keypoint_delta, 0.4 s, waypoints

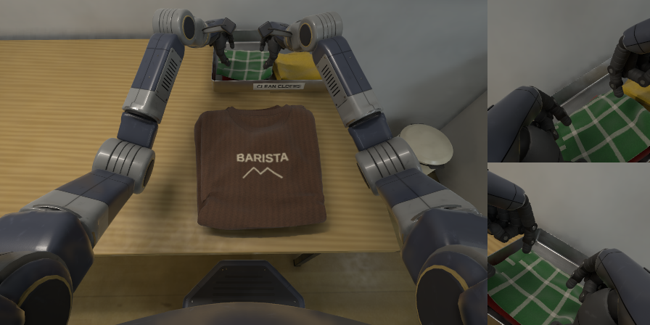R 60 455 618, -30 93 19, -16 -24 96, 29, tips 15 16 124, 15 77 125, 6 44 74, -10 40 66, -21 39 59. L -42 454 628, 31 93 18, -19 24 -95, 29, tips 15 -16 125, 15 -78 126, 7 -43 74, -10 -40 66, -21 -39 59. Base. Head 0 60. Camera 1361, 0 87 49, 100 0 0

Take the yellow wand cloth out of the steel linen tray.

R529447506500500477499506487t500500500i500500500m500500499r500500499l500500500 L509447506500499481500507482t500500500i500500500m500500499r500500500l499500500 B500500500 E500500
